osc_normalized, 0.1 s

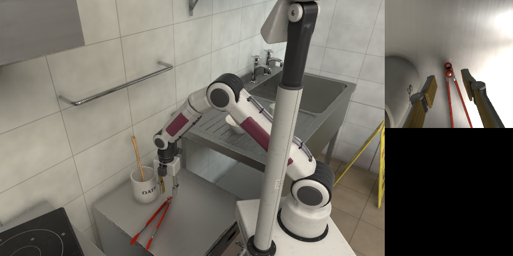R 328 449 68, 0 0 -100, -49 -87 0, 47. Camera -618 451 958, 85 -10 -52, -12 -99 -1

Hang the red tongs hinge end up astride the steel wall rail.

[0.000, 0.000, -0.031, 0.000, 0.000, 0.000, 0.48]
